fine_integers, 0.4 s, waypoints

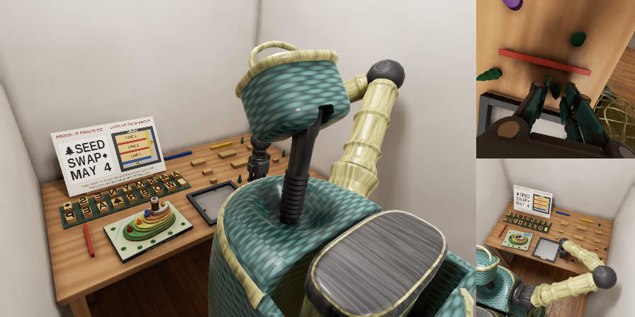R 514 -334 41, -1 1 -100, -100 1 1, 28. Base. Camera -219 348 740, 69 -54 -49, -59 -80 5
51411,-33374,4063,22147,-22279,-136,2812,0,0,0

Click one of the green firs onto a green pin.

51339,-33261,3545,22154,-22302,-84,2811,-13,6,-3
